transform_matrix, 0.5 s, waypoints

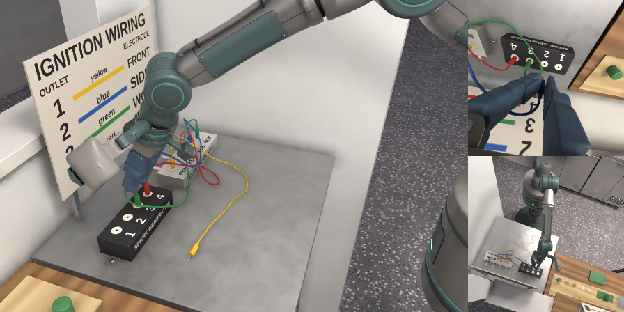R 716 358 1009, 39 8 -92, -13 99 3, 10. Camera 221 803 1499, 42 -72 -55, -86 -52 1
matrix: -0.913 -0.128 0.388 0.716 -0.104 0.991 0.082 0.358 -0.395 0.034 -0.918 1.009; gripper: 0.010

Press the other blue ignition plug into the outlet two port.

matrix: -0.905 -0.120 0.408 0.721 -0.096 0.992 0.079 0.361 -0.414 0.033 -0.910 1.003; gripper: 0.000
